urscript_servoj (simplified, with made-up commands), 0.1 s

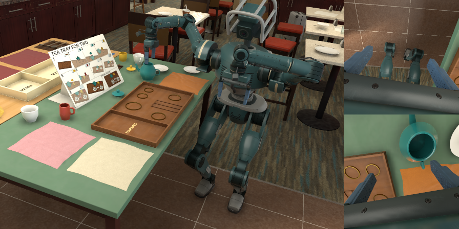R joints 63 139 -54 120 -63 94 -116, 147 -522 150, 1 1 -100, -97 -25 -1, 110. L joints 120 29 -94 99 -62 96 -109, 408 84 189, 0 0 -100, 0 -100 0, 110. Torso joints 261. Base. Camera 1682 444 810, -77 -40 -49, -49 87 8
right: servoj([1.0936, 2.4256, -0.9440, 2.0891, -1.1056, 1.6350, -2.0291])
right: rq_move(0)
left: servoj([2.0910, 0.4982, -1.6348, 1.7281, -1.0892, 1.6808, -1.8990])
left: rq_move(0)
set_torso([0.261])
set_base([0.000, 0.000, 0.0000])

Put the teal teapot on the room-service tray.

right: servoj([1.1300, 2.4635, -0.9984, 2.0431, -1.1332, 1.6530, -1.9948])
left: servoj([2.0926, 0.4976, -1.6339, 1.7263, -1.0879, 1.6829, -1.8996])
set_torso([0.260])
set_base([0.000, 0.000, 0.0001])
